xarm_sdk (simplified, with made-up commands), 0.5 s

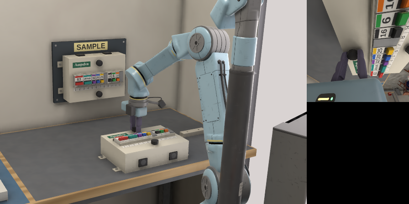R 490 -90 86, 0 0 -100, -98 18 0, 24. Base. Camera -511 980 621, 63 -72 -28, -75 -66 4
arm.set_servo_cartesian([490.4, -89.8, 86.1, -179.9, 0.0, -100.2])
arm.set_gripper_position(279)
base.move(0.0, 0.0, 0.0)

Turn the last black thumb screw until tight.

arm.set_servo_cartesian([497.7, -79.7, 85.9, -179.8, 0.1, -159.4])
arm.set_gripper_position(221)
base.move(0.0, 0.1, 0.0)
